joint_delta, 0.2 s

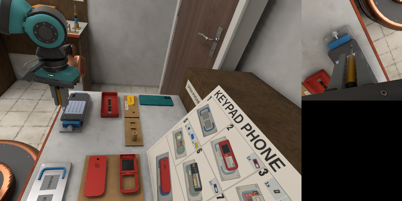R joints -21 -22 130 0 72 -64, 393 126 99, 0 0 -100, -100 10 0, 14. Camera 628 -303 450, 8 82 -57, 99 1 15

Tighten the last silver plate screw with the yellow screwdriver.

R498501500499500132486
